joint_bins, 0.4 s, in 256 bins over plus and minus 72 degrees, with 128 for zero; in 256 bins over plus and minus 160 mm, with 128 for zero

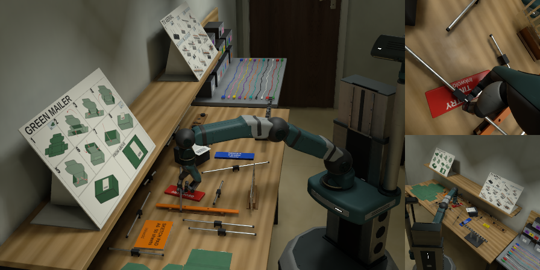R joints 18 48 43 88 -169, 685 -226 33, 53 -29 -80, -70 39 -60, 0, tips 15 36 125, 16 56 126, 6 44 74. Torso joints 319. Base. Camera 1348 1115 1025, -45 -77 -45, -85 53 -7

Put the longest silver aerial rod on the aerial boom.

128 128 128 128 129 0 129 133 126 128 123 125 128 128 126 128 128 128 128
